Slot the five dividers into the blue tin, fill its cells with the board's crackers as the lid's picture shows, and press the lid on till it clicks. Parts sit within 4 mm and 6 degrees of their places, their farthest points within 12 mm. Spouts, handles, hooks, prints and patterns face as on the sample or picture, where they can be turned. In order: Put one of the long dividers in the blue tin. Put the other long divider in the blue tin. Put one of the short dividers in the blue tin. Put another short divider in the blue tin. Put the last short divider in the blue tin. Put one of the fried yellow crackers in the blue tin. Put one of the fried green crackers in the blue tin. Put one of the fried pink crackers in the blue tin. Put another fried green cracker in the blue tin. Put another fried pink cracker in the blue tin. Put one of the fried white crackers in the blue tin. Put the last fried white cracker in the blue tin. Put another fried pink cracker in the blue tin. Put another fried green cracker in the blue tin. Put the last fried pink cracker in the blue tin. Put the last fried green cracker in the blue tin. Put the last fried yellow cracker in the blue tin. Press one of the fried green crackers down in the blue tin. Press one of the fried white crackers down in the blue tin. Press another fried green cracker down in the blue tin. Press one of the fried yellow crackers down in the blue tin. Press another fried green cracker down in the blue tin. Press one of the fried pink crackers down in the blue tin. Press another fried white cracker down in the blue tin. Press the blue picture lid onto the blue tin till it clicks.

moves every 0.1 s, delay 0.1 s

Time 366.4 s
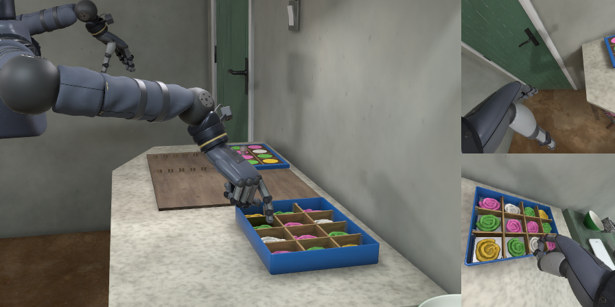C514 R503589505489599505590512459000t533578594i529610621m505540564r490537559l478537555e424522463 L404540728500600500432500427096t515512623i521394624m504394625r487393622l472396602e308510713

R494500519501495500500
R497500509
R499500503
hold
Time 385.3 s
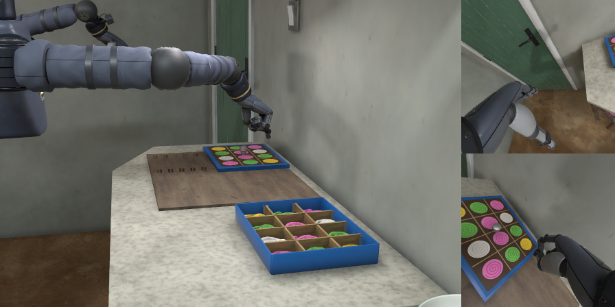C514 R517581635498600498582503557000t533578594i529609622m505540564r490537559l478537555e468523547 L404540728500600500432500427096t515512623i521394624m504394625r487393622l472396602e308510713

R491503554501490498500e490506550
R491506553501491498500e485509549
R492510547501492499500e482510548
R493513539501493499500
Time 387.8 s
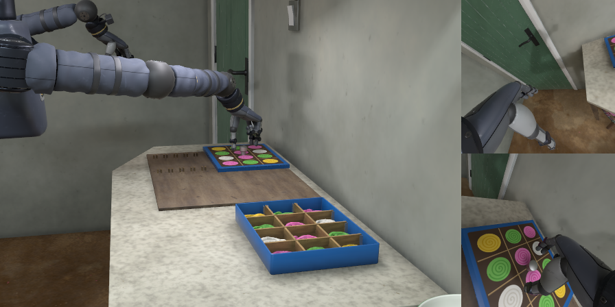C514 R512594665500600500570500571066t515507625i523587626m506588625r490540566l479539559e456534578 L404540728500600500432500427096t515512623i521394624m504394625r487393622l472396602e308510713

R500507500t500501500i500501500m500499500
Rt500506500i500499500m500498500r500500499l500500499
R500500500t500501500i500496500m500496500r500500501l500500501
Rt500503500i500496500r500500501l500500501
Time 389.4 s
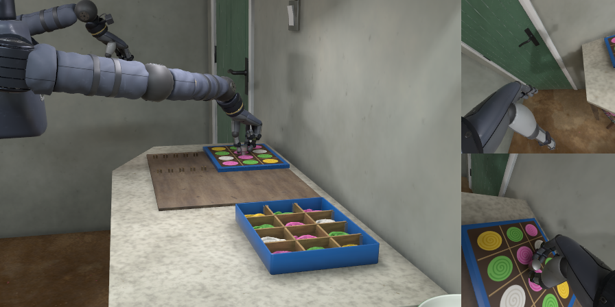C514 R512596665500600500570500571021t516527625i524562626m506563626r490540567l478539560e455535578 L404540728500600500432500427096t515512623i521394624m504394625r487393622l472396602e308510713

Rt499501500i500499500m501494500
Ri500500499m501494499
Rt500504499i500496499m500499499
Rt501509498i499493499m500498499r500500499l501500499
Rt501513497i499492498m499497498r500500497l501500497
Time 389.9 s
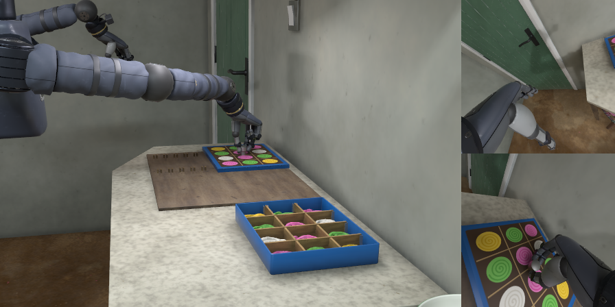C514 R512596665500600500570500571018t515527625i524561626m506559625r490540566l479539560e455535578 L404540728500600500432500427096t515512623i521394624m504394625r487393622l472396602e308510713

Ri499493498
Rr500500497l501500497
Rr500500497l501500497
Rr500500497
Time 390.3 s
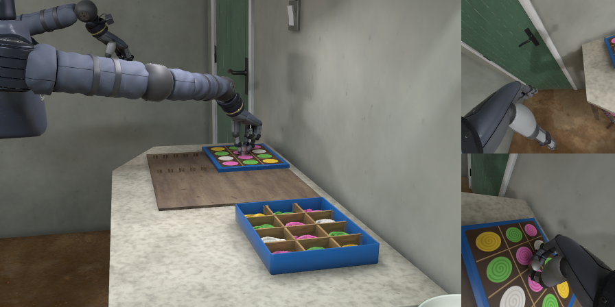C514 R512596665500600500570500571016t515528625i524560626m506558625r490540563l479539556e455535578 L404540728500600500432500427096t515512623i521394624m504394625r487393622l472396602e308510713

hold
R500499500r500500497l500500498
R500492500
R500483498
R501472492i498492497r500501498l500501499
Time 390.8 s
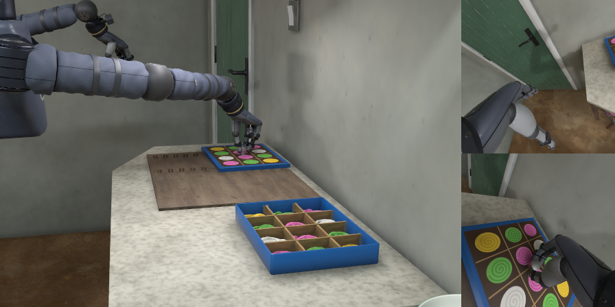C514 R512594665500600500570500571016t514528625i525560626m506558625r490540559l479539553e456533577 L404540728500600500432500427096t515512623i521394624m504394625r487393622l472396602e308510713

R502465484500499500500t503512497l500501499
R506466469t503513497i498491497l500501499e521479463
R508474456t503514496m500497499r499501499l500501499e521482450
R509485447500500501500i498490497l500501499e518489444
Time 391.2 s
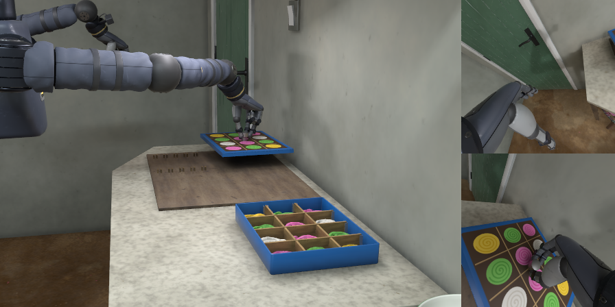C514 R514579653501600500570500572016t515529625i524561626m506558625r490541558l479540552e464525561 L404540728500600500432500427096t515512623i521394624m504394625r487393622l472396602e308510713

R509492445r500501499l500501499e514494447
R509498445499500501500r500501499l500501499e508496447
R509499446
R509499445499499501500
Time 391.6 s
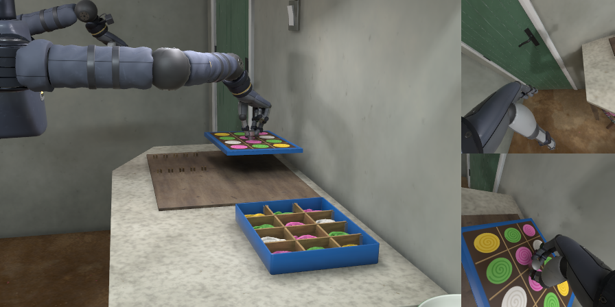C514 R518577629500600500570500571015t515529624i524561626m506558625r490542556l478542551e468523538 L404540728500600500432500427096t515512623i521394624m504394625r487393622l472396602e308510713

R509499445499499502500
R509500445e495498455
R510500445 Le500499500
R510499446
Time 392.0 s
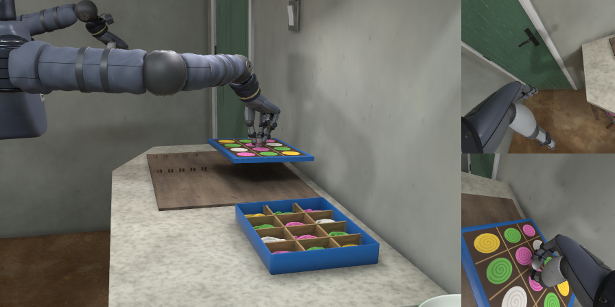C514 R521578608499600499569502572015t515529624i524561626m506558625r490542556l478542551e466523518 L404540728500600500432500427096t515512623i521394624m504394625r487393622l472396602e308510713

R509499446499500501500
R509501445
R509500445
R509499445499500501500
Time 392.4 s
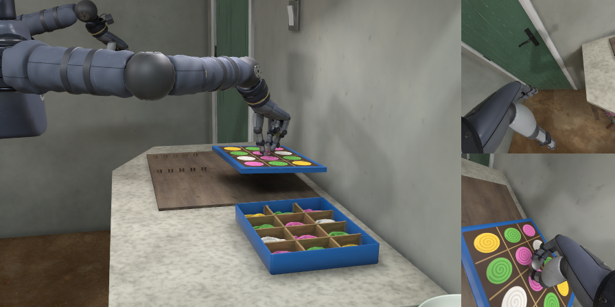C514 R525578584498600498569503572015t515529624i524561626m506558625r490542556l478542551e461524502 L404540728500600500432500427096t515512623i521394624m504394625r487393622l472396602e308510713

R509499446t503513497i498488496r500501499
R510499446e485500474
R510500445e485499476
R509499446499500501500e487499480
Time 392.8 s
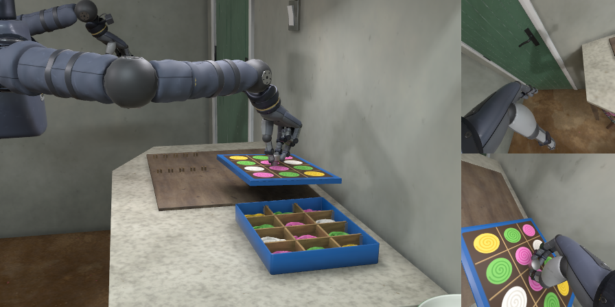C514 R530577560497600497569504572015t515529625i525561626m506558625r490543556l478542551e454525490 L404540728500600500432500427096t515512623i521394624m504394625r487393622l472396602e308509713

R509500446e488501483
R510500446e489500485
R509500445499499500500
R509502445
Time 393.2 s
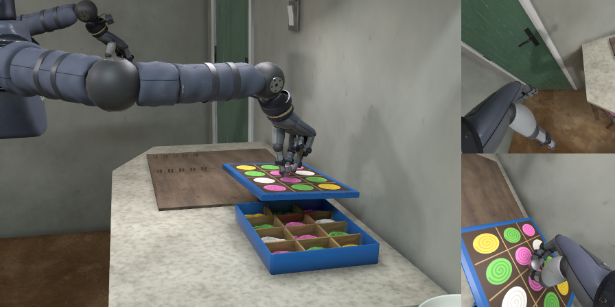C514 R534578537497600496569505572015t515529625i525561626m506558625r490543556l478542551e449525483 L404540728500600500432500427096t515512623i521394624m504394625r487393622l472396602e308510713

R509504447
R508506453499500501500
R507508461
R505509474
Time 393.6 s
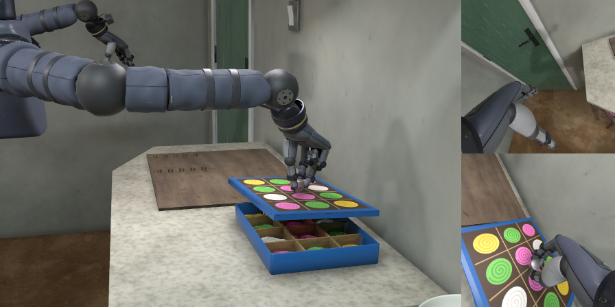C514 R537580515496600495568506573015t515529625i525561626m506558625r490543556l478542551e448527482 L404540728500600500432500427096t515512623i521394624m504394625r487393622l472396602e308510713

R502510485
R501506494i497488496m500498500
hold
hold
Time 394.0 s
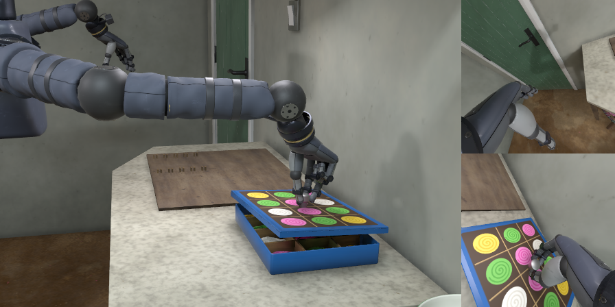C514 R538584509496600495568506573015t515529625i525561626m506558625r490543556l478542551e448528482 L404540728500600500432500427096t515512623i521394624m504394625r487393622l472396602e308510713

hold
hold
R499500499500502499500
R498501500500503498500
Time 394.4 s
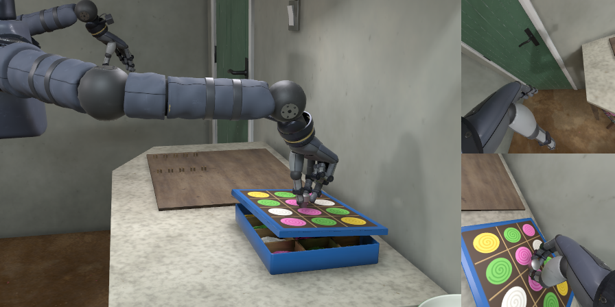C514 R538583509496600495569506572015t515529625i525561626m506558626r490543556l478542551e448528482 L404540728500600500432500427096t515512623i521394624m504394625r487393622l472396602e308510713

R498502500500503497500
R498502500501503497500
R499504499501503497500
R499505499500502498500
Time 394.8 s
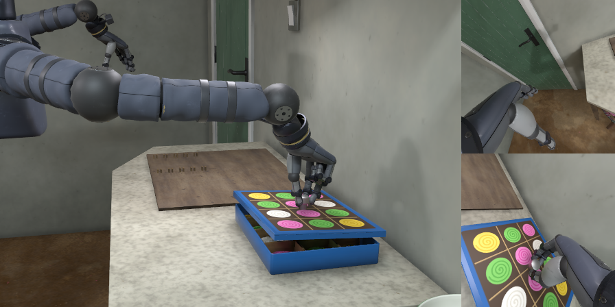C514 R538585509500600496573502569015t515529625i525561626m506558626r490543556l478542551e445529479 L404540728500600500432500427096t515512623i521394624m504394625r487393622l472396602e308510713

R499505497
R500503496500501500500
R500501496501501500500t504513497
R500501497502500500500
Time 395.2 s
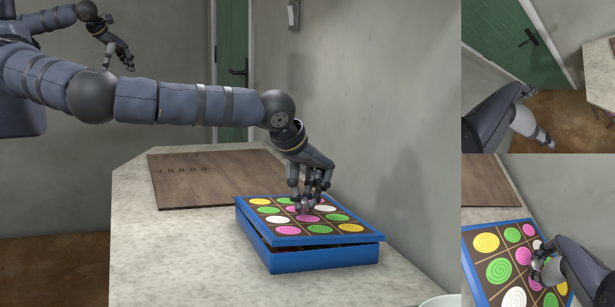C514 R538587507501600496574502568015t515529625i525561626m506558626r490543556l478542551e444529478 L404540728500600500432500427096t515512623i521394624m504394625r487393622l472396602e308510713

R499501497502500501500
R498501498502500501500
R497501499502500500500
R496501499501500499500
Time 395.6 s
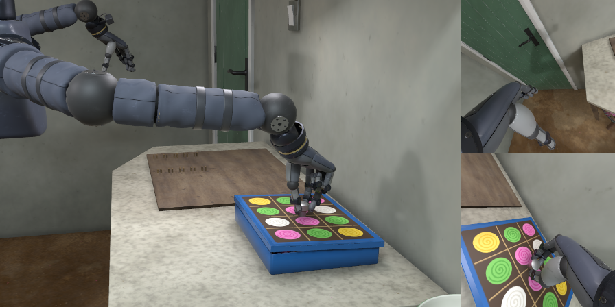C514 R537588507500600499574501568015t515529625i525561626m506558626r490543556l478542551e444530478 L404540728500600500432500427096t515512623i521394624m504394625r487393622l472396602e308510713

R496501499501500498500
R497502499500500497500
R498502500500500497500
R498501500501500498500
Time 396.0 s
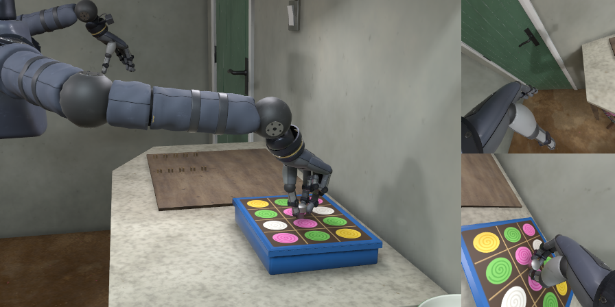C514 R536589506503600500574498568015t515529625i525561626m506558626r490543556l478542551e441530476 L404540728500600500432500427096t515512623i521394624m504394625r487393622l472396602e308510713

R499501500
hold
hold
hold
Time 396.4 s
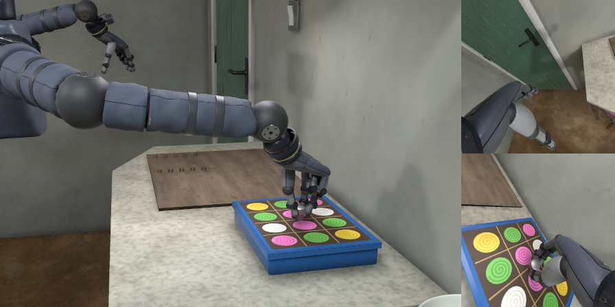C514 R536589506505600501573496568015t516529625i525561626m506558626r490543556l478542551e441530475 L404540728500600500432500427096t515512623i521394624m504394625r487393622l472396602e308510713

R500502500
R500505500
R500508500e500500501
R500511500e500499501
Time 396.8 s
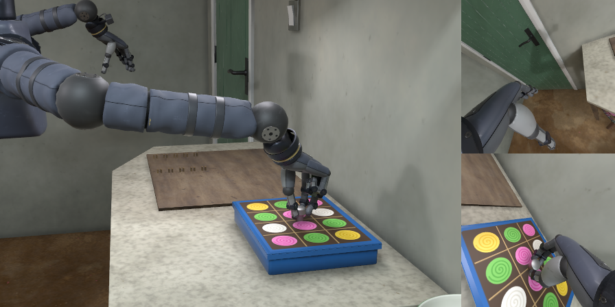C514 R536590506505600501574496568015t516529625i525560626m506558625r490543556l478542551e441530475 L404540728500600500432500427096t515512623i521394624m504394625r487393622l472396602e308510713

R500513500499500500500
R500516500
R500513500t500513496i498491497m500495497
R499516500
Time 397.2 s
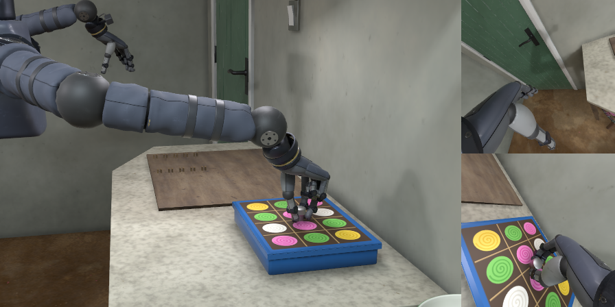C514 R536591506506600500574496567012t516531624i524559626m506557625r490543556l478542551e441531476 L404540728500600500432500427096t515512623i521394624m504394625r487393622l472396602e308510713

R500519500
R501522500
hold
hold
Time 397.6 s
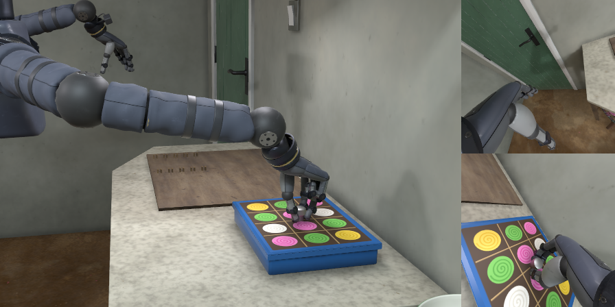C514 R536592506506600500574496567011t515531624i524559626m506556624r490543556l478542551e442531476 L403540728500600500432500427096t515512623i521394624m504394625r487393622l472396602e308510713

hold
R500518500
R500515499
R501512500
R501509500
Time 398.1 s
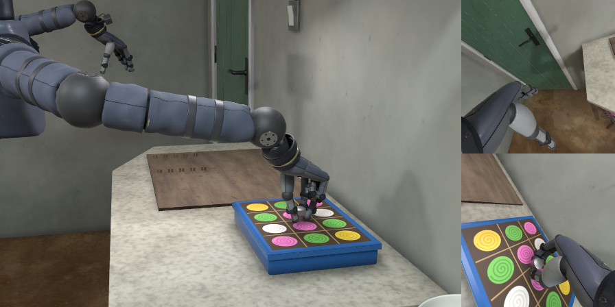C514 R536592506505600500574496567011t515531624i524559626m506556624r490543556l478542551e442531476 L403540728500600500432500427096t515512623i521394624m504394625r487393622l472396602e308510713

R501506500
R500503500
R500500500
R500498500
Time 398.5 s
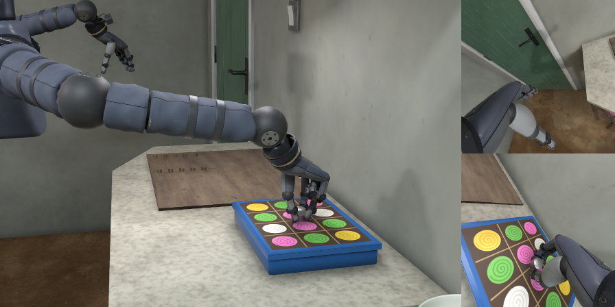C514 R536592506505600500574497567011t515531624i524559626m506556624r490543556l478542551e441531476 L404540728500600500432500427096t515512623i521394624m504394625r487393622l472396602e308510713

R500497500
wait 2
R500498500t501517496i498489497m500495498
R500500500t501513496i498492497m500496498
Rt500504499i499497499m500498499
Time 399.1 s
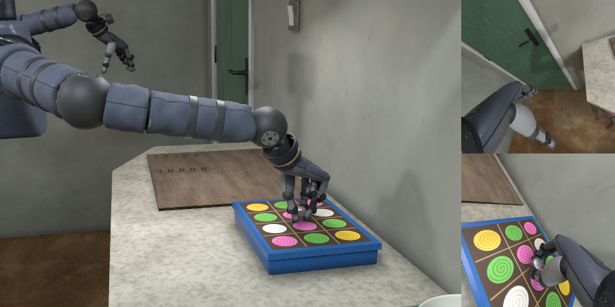C514 R536592506505600500574496568011t515532624i524559626m506556624r490543556l478542551e441531475 L404540728500600500432500427096t515512623i521394624m504394625r487393622l472396602e308510713

Rt500499500i500501500m500501500
Rt500497500i500502500m500502500
R500500500t500496500i500503500m500503500
Rt500495500i500504500m500504500
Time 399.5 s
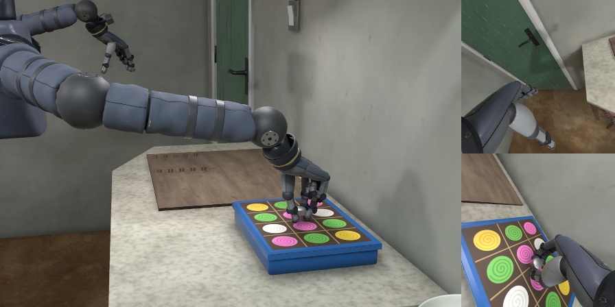C514 R536592506505600500574496568016t515529624i524562626m506558625r490543556l478542551e441531475 L404540728500600500432500427096t515512623i521394624m504394625r487393622l472396602e308510713

Rt500487500i500513499m500516500r500498504l500498504
Rt500484500i500517499m500520500r500499504l500499503
Rt500489500r500498507l501498506
Rm500508500
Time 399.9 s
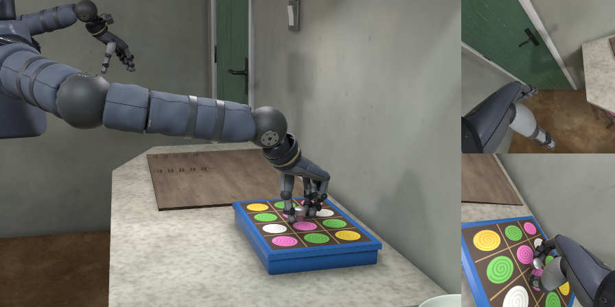C514 R536592506505600500574496568049t515514624i524579625m506578625r490541561l478540556e441531475 L404540728500600500432500427096t515512623i521394624m504394625r487393622l472396602e308510713

Rr500500504l500500503
Rr500500502l500500502
R500499500r500500502l500500502
R500494500
R500487500r500500502
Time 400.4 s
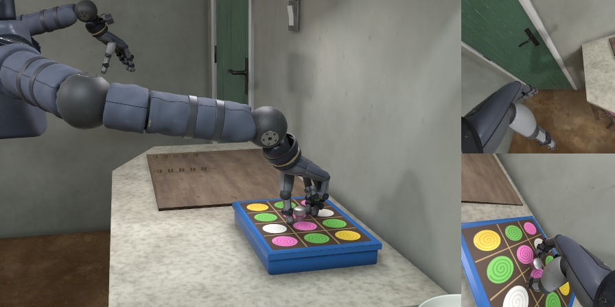C514 R536591506505600500574496568051t515514624i524580625m506579625r490541565l478539559e441530475 L404540728500600500432500427096t515512623i521394624m504394625r487393622l472396602e308510713

R499477500t500501500
R496470501
R487465502
R477464504
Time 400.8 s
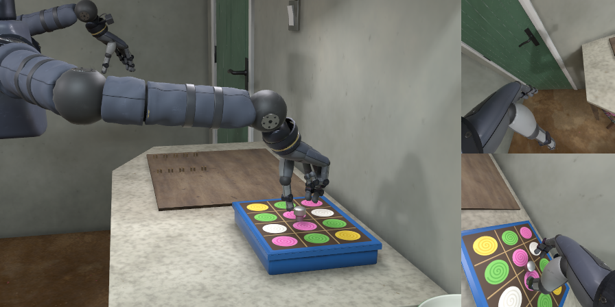C514 R535581507505600500574496568050t515514624i524580625m506579625r490541566l478539559e438527472 L404540728500600500432500427096t515512623i521394624m504394625r487393622l472396602e308510713

R469466505
R465471507
R468477507
R473482505
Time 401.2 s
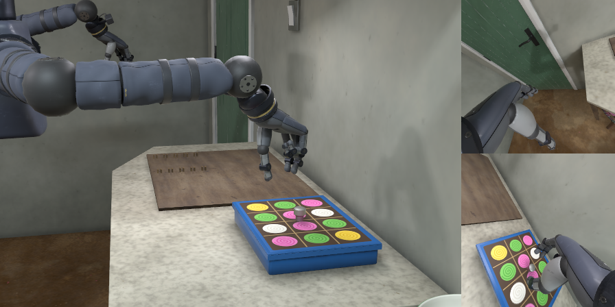C514 R521567509506600500574496567050t515514624i524580625m506579625r490541566l478539559e427522464 L404540728500600500432500427096t515512623i521394624m504394625r487393622l472396602e308510713

R481487504
R488492503
R494496501
R498499500
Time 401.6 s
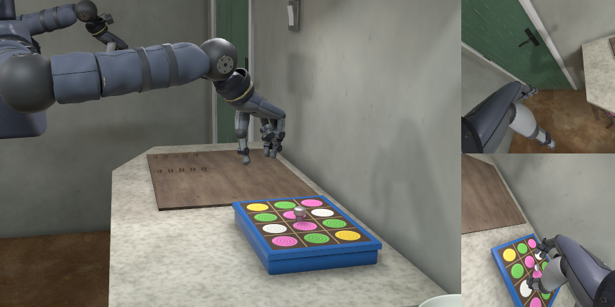C514 R514562510506600500574496568050t515514624i524580625m506579625r490541566l478539559e422521462 L404540728500600500432500427096t515512623i521394624m504394625r487393622l472396602e308510713

hold
hold
hold
hold
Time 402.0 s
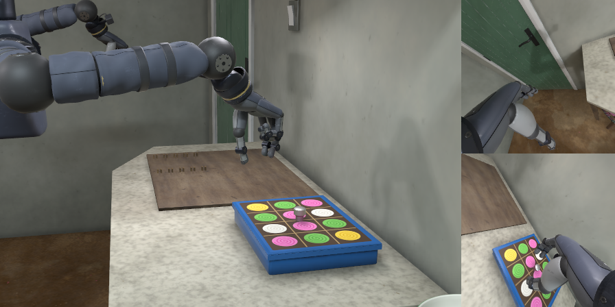C514 R514562510505600500574496568050t515514624i524580625m506579625r490541566l478539559e422521462 L404540728500600500432500427096t515512623i521394624m504394625r487393622l472396602e308510713

hold
hold
hold
hold
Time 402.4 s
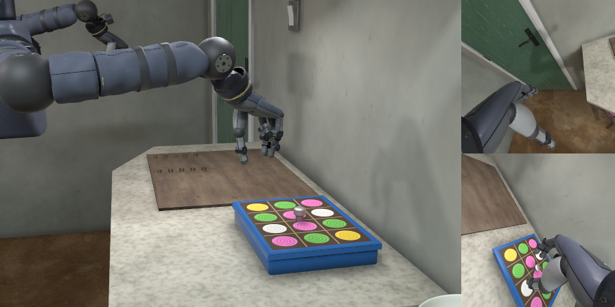C514 R514562510505600500574496568050t515514624i524580625m506579625r490541566l478539559e422521462 L404540728500600500432500427096t515512623i521394624m504394625r487393622l472396602e308510713

done
